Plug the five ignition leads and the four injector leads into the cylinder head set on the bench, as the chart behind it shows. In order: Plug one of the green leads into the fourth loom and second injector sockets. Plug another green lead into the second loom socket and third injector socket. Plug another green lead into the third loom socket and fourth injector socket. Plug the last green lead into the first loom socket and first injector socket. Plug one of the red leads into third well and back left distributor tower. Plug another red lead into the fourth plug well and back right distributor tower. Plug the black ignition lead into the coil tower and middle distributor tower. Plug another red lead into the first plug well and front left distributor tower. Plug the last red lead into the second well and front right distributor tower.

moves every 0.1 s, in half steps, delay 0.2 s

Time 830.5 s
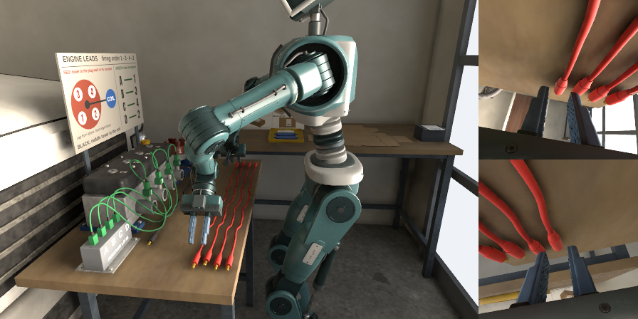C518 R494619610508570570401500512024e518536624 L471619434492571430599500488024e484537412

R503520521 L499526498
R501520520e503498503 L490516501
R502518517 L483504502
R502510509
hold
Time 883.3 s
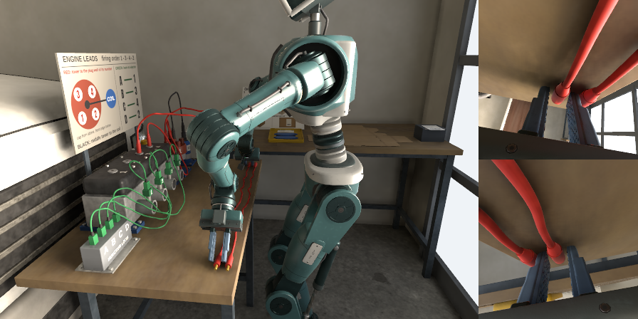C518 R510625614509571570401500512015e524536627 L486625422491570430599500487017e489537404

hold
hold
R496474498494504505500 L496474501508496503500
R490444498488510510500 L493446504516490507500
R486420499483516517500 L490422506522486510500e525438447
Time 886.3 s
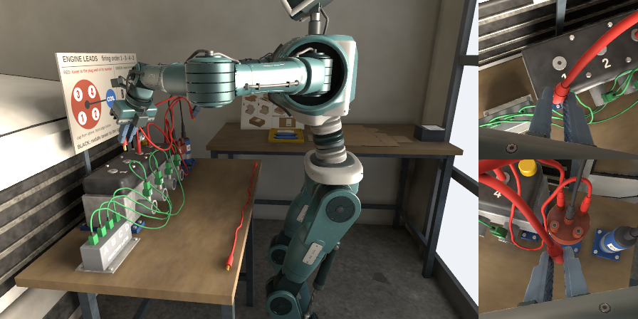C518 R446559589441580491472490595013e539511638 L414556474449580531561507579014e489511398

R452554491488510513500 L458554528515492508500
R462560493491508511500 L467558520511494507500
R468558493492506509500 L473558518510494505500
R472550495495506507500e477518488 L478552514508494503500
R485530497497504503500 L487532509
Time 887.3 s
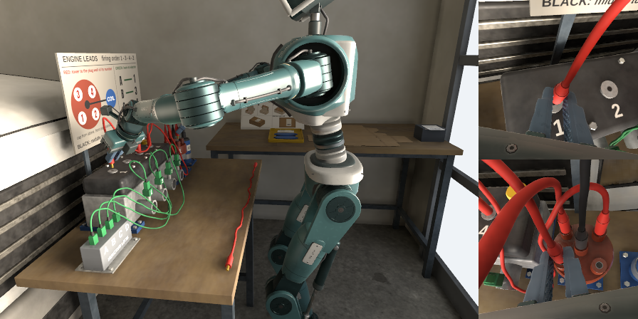C518 R432577586431571488482500598013e529520634 L401573482440571538553499585014e483522407

R500506500 L500506500501500502500
R500514497498500501500 L499512498
R500516497 L499514498
R500512500 L500512500
R500510500 L500510500
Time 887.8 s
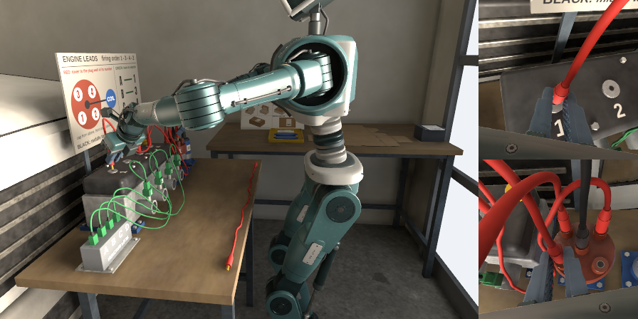C518 R432579586430570487482501598013e529521634 L400575482440570538553499585014e483523407

R500510500 L500510500
R500508500
R500506500500500500500
hold
hold
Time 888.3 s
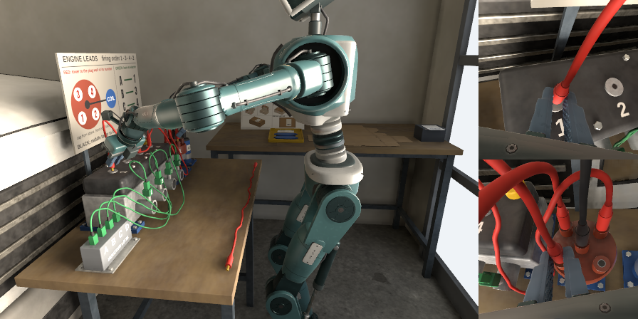C518 R432580586430570487482500598013e529522634 L401577482440570538553499585014e483524407

hold
R500514500 L500514500
R500524500 L500524500
R499534498 L498534501
R499536498 L498536501
R500536500 L500536500
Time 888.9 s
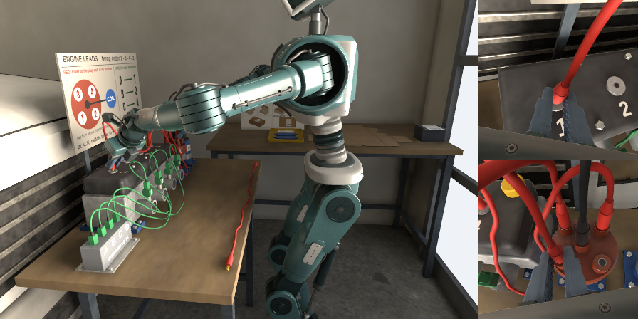C518 R432582586429569487483500598013e529523634 L401578482439569538553499585014e484525407

R503528500 L502532499
hold
R503526500 L502524499
R500512500 L500512500
R500498500 L500498500
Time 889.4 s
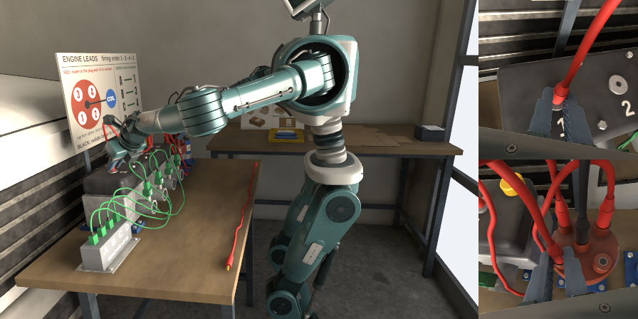C518 R432583586428568487482500598013e529524634 L401579482438568539553499585014e484526407

R500496500 L500494500
R500494500 L500494500
hold
hold
R502494499500500500510 L500494500501500502510
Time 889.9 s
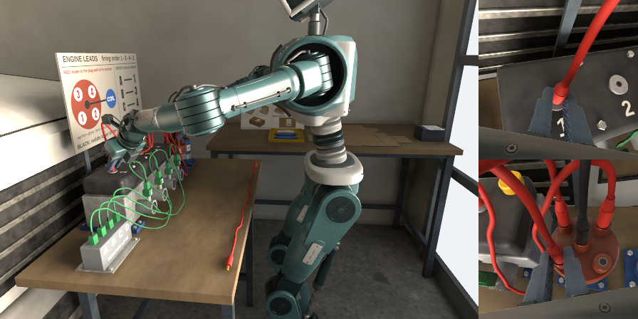C518 R432583586430570487482501598013e529523634 L400579482440571538553499585014e483525407

R502494499500500500508 L500494500501500502508
R503500500
hold
R510494502 L509494492
R528474505502500499500 L525478484497502500500
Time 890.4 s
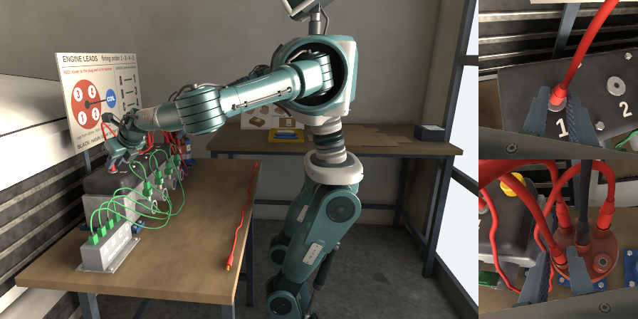C518 R432582586430570487482501598021e529523634 L400578482440570538553499585022e484525407

R553458510505496496500 L543462471493504498500
R575454514512490490500 L561456461488508495500e532458451
R588460517518486484500 L573460453481512490500e538456449
R592468518520484480500 L582466448475514487500e539460453
R588482517522482476500e549474514 L582484451471516485500
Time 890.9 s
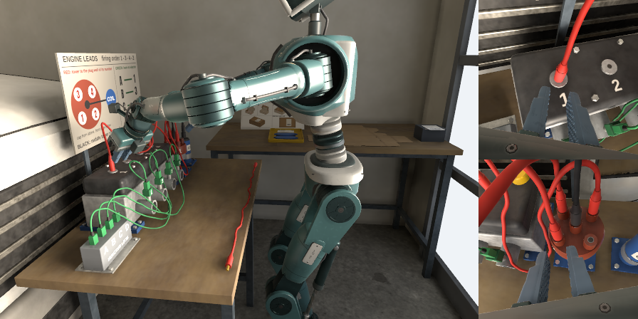C518 R447573588436576489477494597021e541517639 L413569474444575535557504582022e491517397

R577502516523480475500 L577504455471518485500
R564518513525480476500 L571520460470518483500
R559530513525480476500 L568532463469518485500
R553530513523480478500 L565534465470518486500
R554532514522480476500 L565538465471518485500
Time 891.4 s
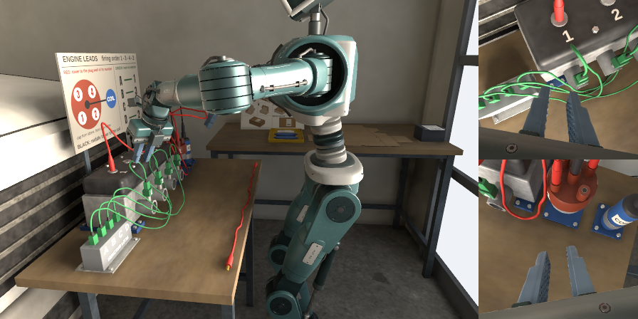C518 R467573592454588497458481589021e549513640 L433570462459589521570516569022e498512390

R554532514523482475500 L562536465470518483500
R551532514525482476500 L562536465469518485500
R551532514523480478500 L562534465470518486500
R553530513523480478500 L565534465470518486500
R553528513523482478500 L565532465471516485500
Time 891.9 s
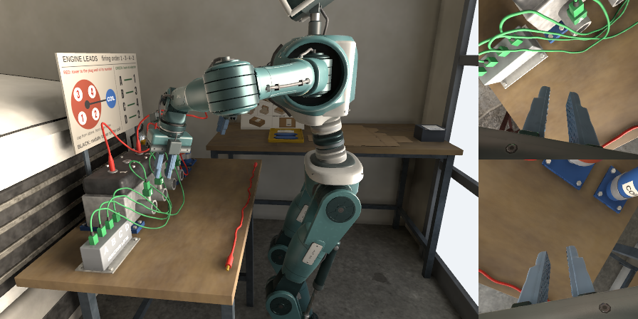C518 R481582596473596510438474574021e549514640 L450580453473596501583523551022e500513388

R551528514523482478500 L562534465471516485500
R551530514523480478500 L561534464470518486500
R550528515523480478500 L561532464470518486500
R551528514525482476500 L562530465470516486500e491504505
R550526512525482476500 L562530465471516485500
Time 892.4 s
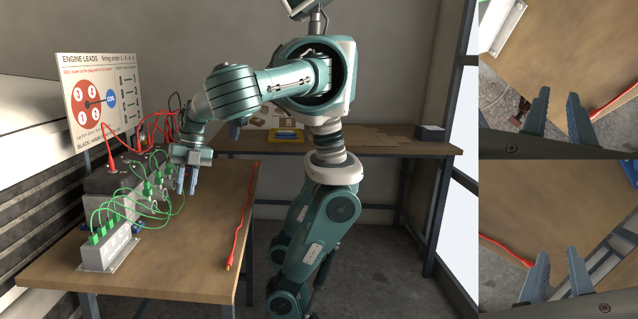C518 R495590600489595528421475556021e546516640 L467589444484596478593523530022e500515388

R551526514523480478500 L559530465471518485500
R550526515523480478500e476510494 L561530464470518486500
R550528515524482479500 L562530465471516488500
R546528513524482479500 L558532466471516488500
R544532512523482478500 L552536469471516485500
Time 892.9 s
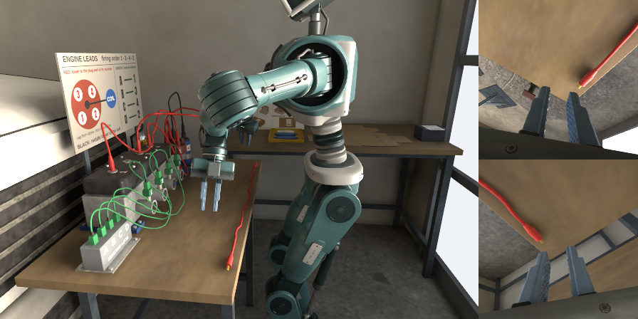C518 R508597604501588547408482536021e540520638 L483597434490588455598516510022e497519390

R536540511521482479500 L542544475473516487500
R525552508520484480500 L531552481477514488500e467534541
R515560505517486483500 L520560486478514490500e467540547
R508562503515486484500 L509562492479512491500
R505560503514488488500 L505560496482510492500
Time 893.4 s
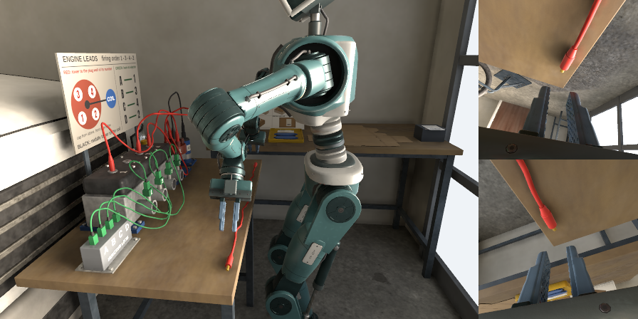C518 R516609606508576564402494519021e529529632 L493609428491576436600505493022e490528400

R503546500509492492500 L502544499489506493500
L500520500
R500504500 L500504500
hold
hold
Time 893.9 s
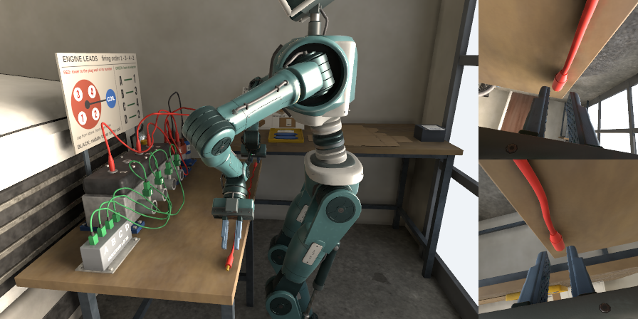C518 R517619607508571570401500512021e523536627 L494619427492571430599500488022e487536406

R501506504 L500506494
R502512511 L500512487500502500500
R504518517502500499500 L500518482
R504522520 L499522480
R503522521e501498502 L497522479
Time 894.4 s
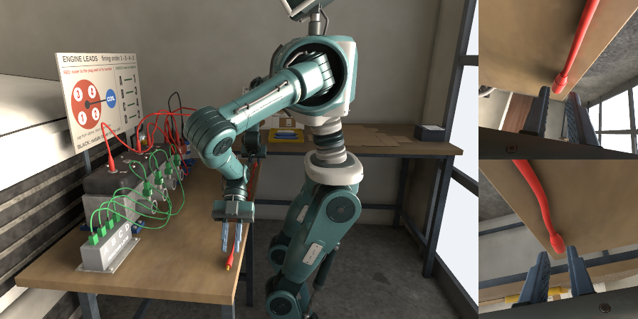C518 R518621609509571570401500512021e524536628 L494621425491571430599500487022e488536405

R503518519 L497518481
R501508510 L499510490
hold
hold
R500500500500500500478 L500500500500500500478
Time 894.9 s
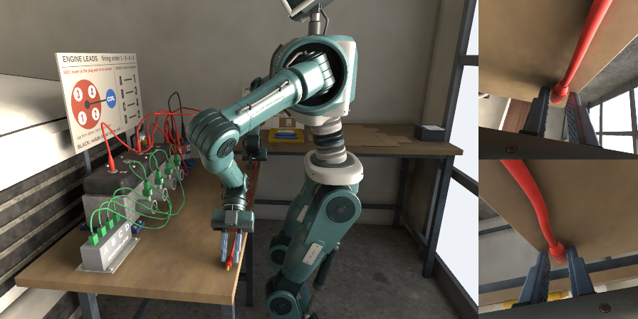C518 R518625613509570570401500512021e525536628 L493625421491571430599500487022e489537404

hold
hold
hold
hold
hold
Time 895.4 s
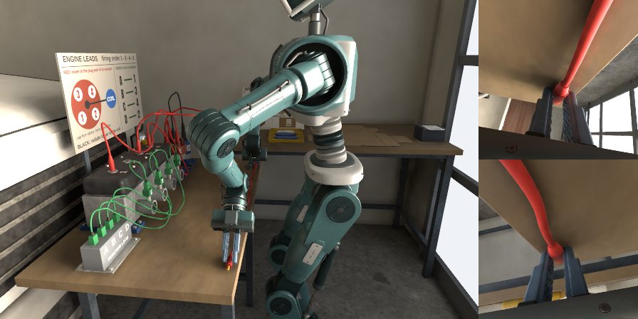C518 R518625613509570570401500512013e525536628 L493625421491571430599500487014e489537404

R492476499494504505500 L493474504508496503500
R483448499488510510500 L485448505514490507500
R476422500482514516500 L478424505520486512500
R472408501480518520500 L472410508525486513500
R467402502479520521500 L471404512526484512500e550432439
R465406499479518521500 L468406515526482512500e552440447
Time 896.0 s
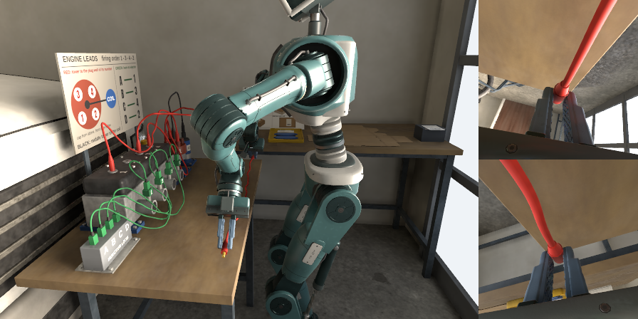C518 R513610612507579560403491522013e535525636 L489610423491580440600509496014e496525393

R461414497477518522500 L461412523527482513500e546450461
R458422497477520522500 L456420532529484515500
R454432495477520522500 L450430543530482514500
R448442492477520522500 L445440552530482514500
R444454490477520522500 L437450562530482514500
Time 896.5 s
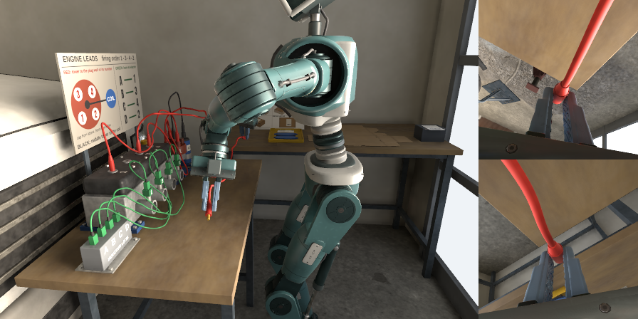C518 R503587611498591542412479542013e552515641 L479587430488591461597519516014e507513384

R441464490478520524500 L434458570529482515500
R440468488478518524500 L430464575529482515500
R440470488477518522500 L430466578530484514500e462484530
R439470487475520524500 L430466578530484514500
R439470487475520524500 L432466577531482515500
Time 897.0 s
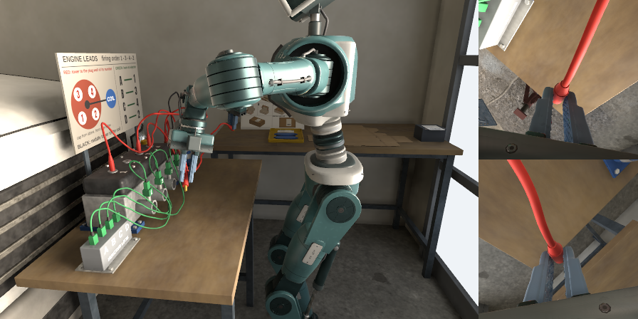C518 R487577608485596524426473562013e554512641 L461576449481597484590524537014e499509389

R440470488477518522500 L432466577531482515500
R440468488478518524500 L429464577529484515500
R437468488477518525500 L429464577529484515500
R437468488475520524500 L429464577531482515500
R438468490477520522500e489490499 L430464575531482515500e470496539
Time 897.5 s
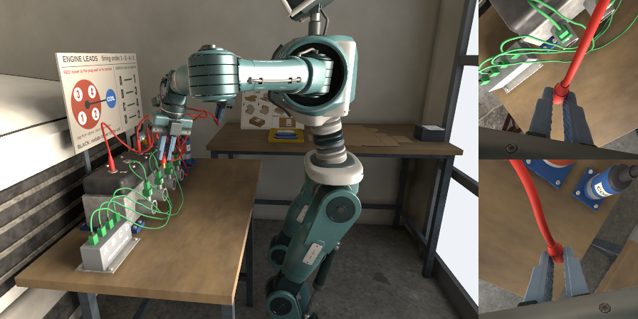C518 R471568605467594507445474579013e552511641 L442566469469595506579522557014e490508397

R440468488477518522500 L430462575530482517500e470492539
R438466490477518525500 L429462577530482517500
R438470490477520522500 L429466574529484515500
R438482490477518522500 L431482570527484513500
R438500490479516521500 L433500563527484513500
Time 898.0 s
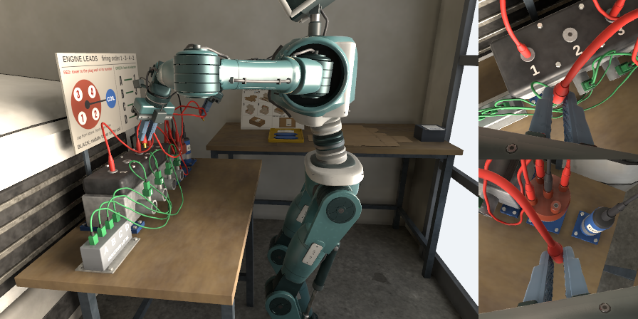C518 R454560602448585495465484592013e548510640 L423557490454585525566514574014e481508408

R441522490483516520500 L441526554523486512500
R444542490485514516500 L449542541519490510500
R452556491488510513500e467512492 L459554529515492508500
R461560491491508511500 L467558523511494507500
R468558493494506508500 L473558518508496506500
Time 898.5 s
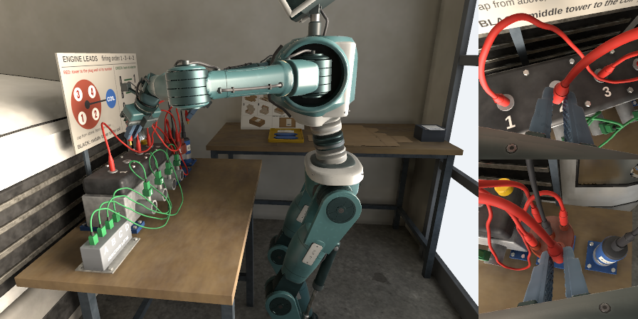C518 R439566600435575490479495598013e541513639 L408563503443575535556504583014e476516418

R472552495494506505500 L478552514507496505500
R485532497 L487532506
R496510498
hold
hold
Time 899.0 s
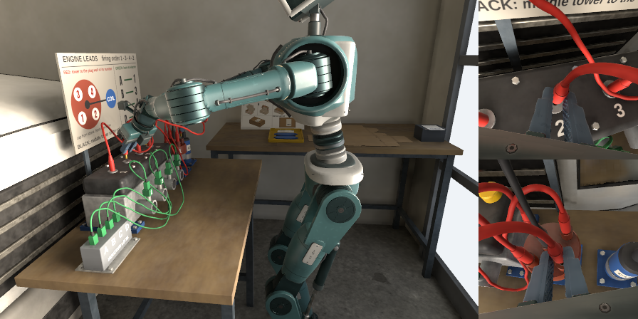C518 R433577599431572489483498598013e535517637 L403573506440571537553501585014e475523422

hold
hold
L500500500
hold
hold
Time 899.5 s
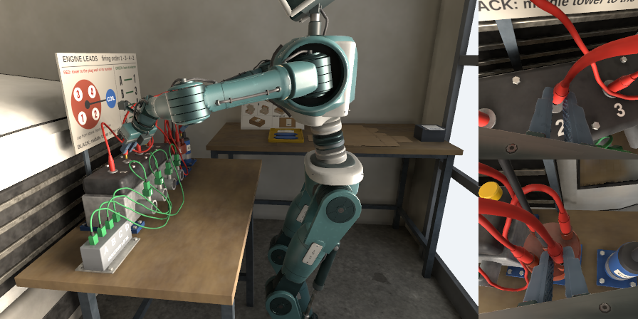C518 R433576599431572489483498598013e535517637 L403573506440571536553502585014e475523422

hold
hold
hold
hold
hold
